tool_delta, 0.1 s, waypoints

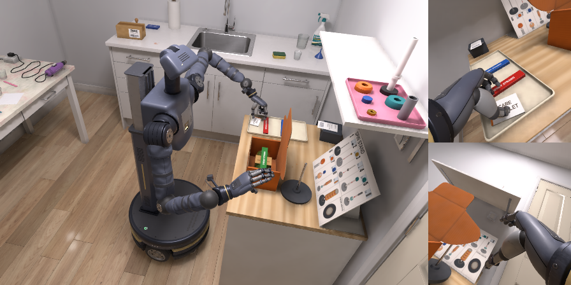R 238 845 787, 90 34 26, 33 -94 9, 96, tips 15 -12 123, 21 106 124, 4 106 125, -13 107 122, -28 104 102. L 341 1029 1499, 1 94 -34, -92 14 36, 37, tips 15 -11 124, 15 -83 125, 7 -44 74, -9 -40 66, -22 -39 59. Base. Camera 1079, 4 64 77, 100 -6 0

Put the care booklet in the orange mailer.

R500500500500501501500 L486502514505500501501t500500500i500500500m500500499r500500500l500500500 B500500500
